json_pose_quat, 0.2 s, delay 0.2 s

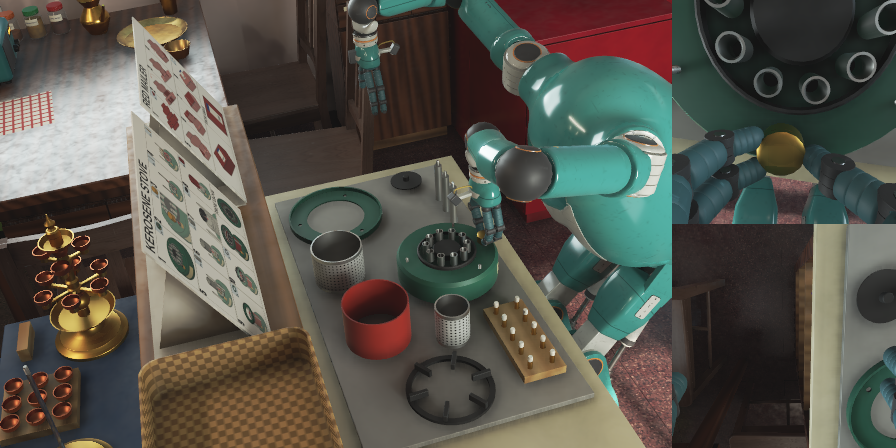R 417 -450 200, 0 0 -100, 0 100 0, 126, tips 0 -75 146, 12 74 147, -12 74 147. L 323 66 98, -1 1 -100, 9 -100 -1, 23, tips 0 20 145, 12 -21 147, -12 -19 147. Base. Camera 892 1426 1245, -14 -79 -60, -96 26 -11
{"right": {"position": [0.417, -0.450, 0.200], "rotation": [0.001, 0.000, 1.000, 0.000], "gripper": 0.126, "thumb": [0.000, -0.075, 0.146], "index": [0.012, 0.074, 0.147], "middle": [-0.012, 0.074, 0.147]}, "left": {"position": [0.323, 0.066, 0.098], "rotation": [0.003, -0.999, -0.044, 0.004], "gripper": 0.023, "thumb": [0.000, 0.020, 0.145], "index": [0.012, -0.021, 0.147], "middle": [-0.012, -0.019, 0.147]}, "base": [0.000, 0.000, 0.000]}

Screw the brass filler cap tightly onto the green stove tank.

{"right": {"position": [0.418, -0.451, 0.200]}, "left": {"position": [0.322, 0.066, 0.097], "rotation": [-0.001, -0.916, 0.402, 0.004], "gripper": 0.008, "thumb": [0.000, 0.012, 0.142], "index": [0.012, -0.012, 0.144], "middle": [-0.012, -0.011, 0.145]}}
